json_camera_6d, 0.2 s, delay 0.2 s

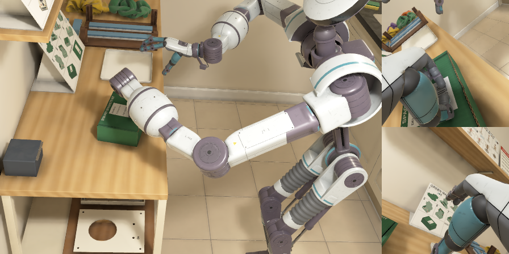R -154 -286 2044, -78 44 45, -62 -67 -42, 119, tips 21 -14 152, 30 129 154, 6 130 155. L -233 -58 1959, -10 77 62, -9 62 -78, 5, tips 25 -40 132, 27 -77 134, 9 -54 91. Base. Camera 1246, 11 -78 -61
{"right": {"position": [-0.154, -0.286, 2.044], "rotation": [-0.118, 0.602, -0.790, -0.618, -0.667, -0.416], "gripper": 0.119, "thumb": [0.021, -0.014, 0.152], "index": [0.030, 0.129, 0.154], "middle": [0.006, 0.130, 0.155]}, "left": {"position": [-0.233, -0.058, 1.959], "rotation": [0.991, 0.137, -0.005, -0.090, 0.618, -0.781], "gripper": 0.005, "thumb": [0.025, -0.040, 0.132], "index": [0.027, -0.077, 0.134], "middle": [0.009, -0.054, 0.091]}, "base": [0.000, 0.000, 0.000]}

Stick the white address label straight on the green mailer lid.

{"right": {"position": [-0.156, -0.286, 2.045], "rotation": [-0.120, 0.601, -0.790, -0.620, -0.667, -0.413], "gripper": 0.119, "thumb": [0.021, -0.014, 0.152], "index": [0.030, 0.129, 0.154], "middle": [0.006, 0.131, 0.155]}, "left": {"position": [-0.291, -0.062, 1.964], "rotation": [0.991, 0.135, -0.005, -0.088, 0.616, -0.782], "gripper": 0.008, "thumb": [0.024, -0.038, 0.133], "index": [0.026, -0.078, 0.135], "middle": [0.009, -0.054, 0.091]}, "base": [0.000, 0.000, 0.000]}
